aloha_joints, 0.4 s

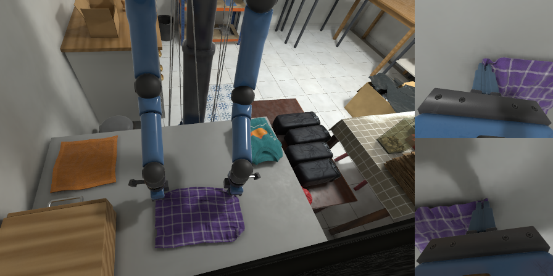R joints -13 38 35 0 -72 -92, 610 -96 14, 0 0 -100, -96 -26 0, 3. L joints 0 22 62 0 -84 -85, 562 218 14, 0 1 -100, 100 9 0, 2. Torso joints 747. Base. Camera 921 42 900, -59 5 -81, -6 99 10
[0.003, 0.385, 1.075, -0.005, -1.458, -1.479, 0.02, -0.224, 0.658, 0.608, -0.006, -1.264, -1.612, 0.03, 0.747, 0.000, 0.000, 0.000]

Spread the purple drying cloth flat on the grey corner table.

[-0.004, 0.319, 1.206, -0.010, -1.477, -1.455, 0.03, -0.220, 0.554, 0.826, -0.002, -1.335, -1.605, 0.04, 0.747, 0.000, 0.000, 0.000]
